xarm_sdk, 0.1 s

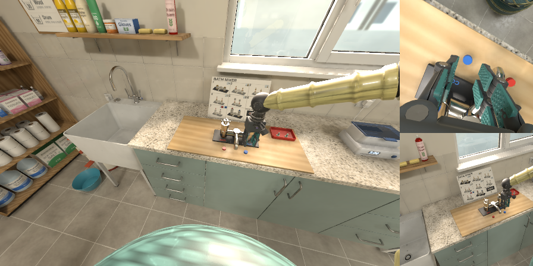R 678 -169 100, -1 -1 -100, -14 99 -1, 36. Base. Camera 133 13 612, 74 12 -66, 16 -99 0
arm.set_servo_cartesian([677.7, -168.8, 100.2, -179.6, -0.5, -171.7])
arm.set_gripper_position(276)
base.move(0.0, 0.0, 0.0)

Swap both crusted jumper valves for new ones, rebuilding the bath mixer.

arm.set_servo_cartesian([671.7, -168.2, 64.9, -179.6, -0.5, -179.7])
